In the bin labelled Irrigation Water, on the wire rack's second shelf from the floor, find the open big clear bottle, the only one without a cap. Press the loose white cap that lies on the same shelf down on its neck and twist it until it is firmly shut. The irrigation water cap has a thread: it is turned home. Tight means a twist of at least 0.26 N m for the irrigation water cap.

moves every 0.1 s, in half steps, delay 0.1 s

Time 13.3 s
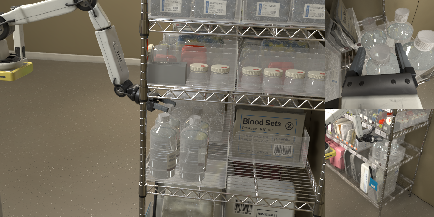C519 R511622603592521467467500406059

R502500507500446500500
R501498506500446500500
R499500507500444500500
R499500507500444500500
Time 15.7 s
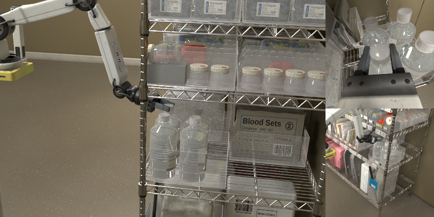C519 R511622603586521454453500412037

R495506496499558502500
R495506496499558502500
R494506498499558502500
R496504499499548502500
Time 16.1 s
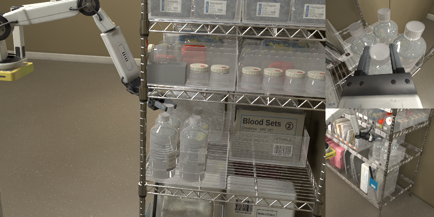C519 R510622602556521420418500442037

R497502500499536502522
R497502500499520502500
hold
R500500500500502500500
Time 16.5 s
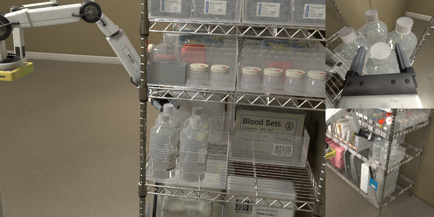C519 R510622602546521414412499453059

R500500500500498500500
R502498501500482500500
R504498501500466500500
R506498502500452500500
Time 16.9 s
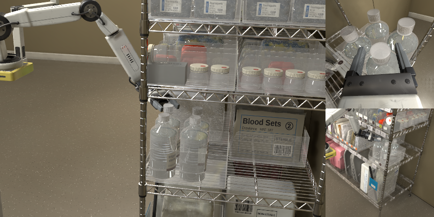C519 R511622602560521422421499439059

R505500504500444500500
R502500504500442500500
R504502505502444501500
R504500505502444501500
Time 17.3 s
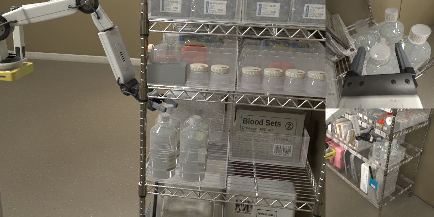C519 R511622603586521453452500412059

R502500507500444500500
R501500508500444500500
R502500507500446500500
R502500507501446498500
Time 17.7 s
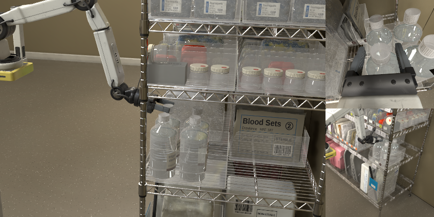C519 R512622604597521489489500401059

R499500507500444500500
R499500507500444500500
R499500507500444500500
R498502506500446500500
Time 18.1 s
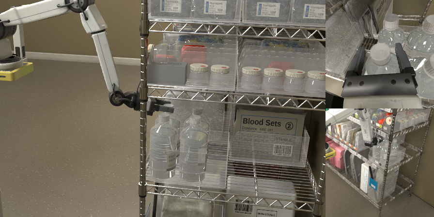C519 R512622605595521524524500403059

R496500505500450500500
R498500503500462500460
R499500502500480500460
R499500502500494500460
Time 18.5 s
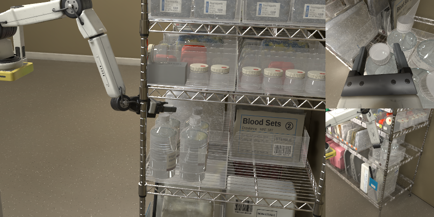C519 R511622606585521548549500413037

R499500502500500500490
R499504502500500500490
R496512502500500500490
R494518501
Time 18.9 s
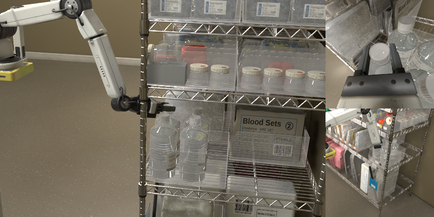C519 R511622606585520548549500413037

R493524502
R492528501
hold
hold
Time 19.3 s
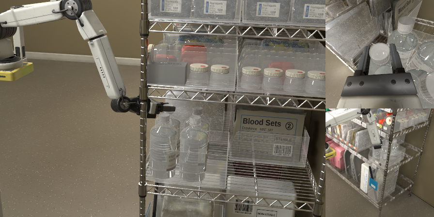C519 R511622605586519548549500413037

R492528501499508504500
R492530501499518504500
R493530499498528506500
R493530499498536506500
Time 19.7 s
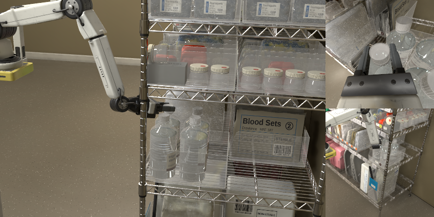C519 R511622605590519538539500408037

R493530499498540506500
R493532499499540507500
R493532499501540506500
R490532500501542506500
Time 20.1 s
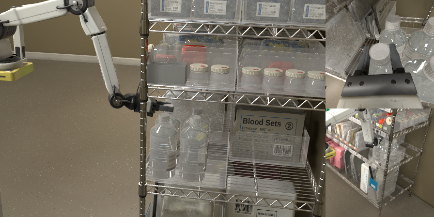C519 R512622604598518512512500401037

R490532500499542507500
R490532500501540508500
R490532500502540507500
R490532500502540507500
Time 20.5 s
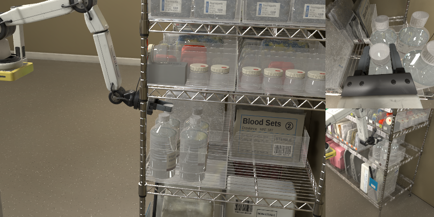C519 R511622604597518483482500402037

R490532500502540507500
R490532500502540507500
R489532501502540507500
R489532501502540507500
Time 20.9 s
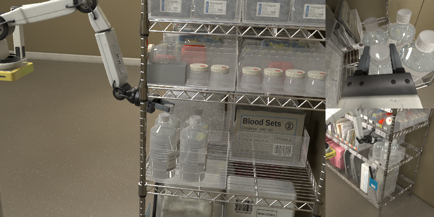C519 R511622603588518455455500411037

R489532501504540505500
R489532501505540506500
R489532501505540506500
R489532501504540505500
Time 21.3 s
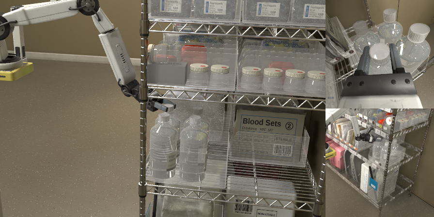C519 R511622602571518432431500427037

R489532501506540505500
R489532501506540505500
R490532500505532504500
R490530500505524504500
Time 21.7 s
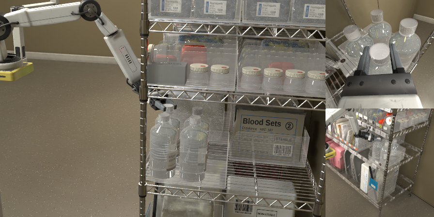C519 R510622602552518416415500447037

R491530498505516504500
hold
hold
R496516499503502502500
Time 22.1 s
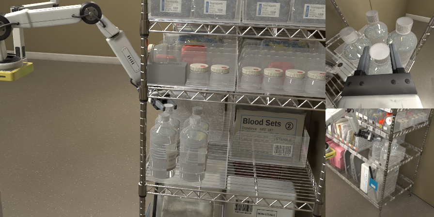C519 R510622602547518414412500452037

R499506502500500500524
R499502502
hold
hold
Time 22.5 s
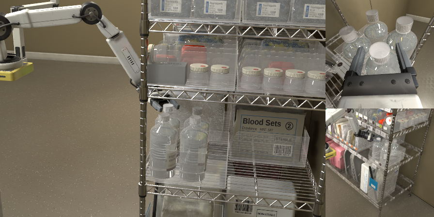C519 R510622603547518414412500452061

hold
hold
R495500514500500500508
R486500527
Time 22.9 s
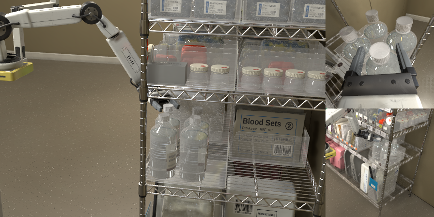C519 R509622605547518414412500452068

R475500542
R468500551502498501500
R454500553508490506500
R443502547513482510500
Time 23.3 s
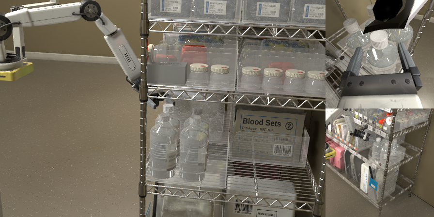C519 R502623614549521416414500450068

R439504536516476512500
R441506527517474513500
R451504518516478512500
R466502511511484509500
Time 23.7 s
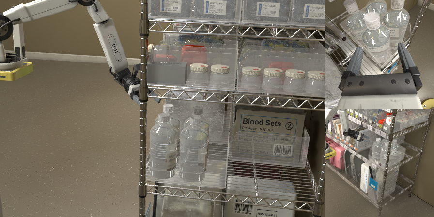C519 R490623620560535428424499435068

R482502507
R495500504502498501500
R500500500
hold
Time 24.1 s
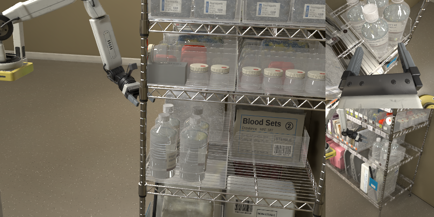C519 R488623621562538431426500433068

hold
hold
hold
hold
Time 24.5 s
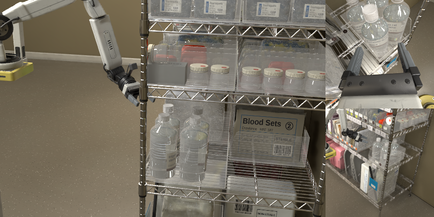C519 R488623621562538431426500433068

hold
hold
hold
hold
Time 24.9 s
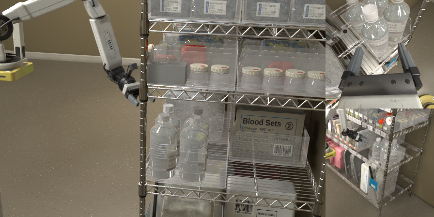C519 R488623621562538431426500433068

done
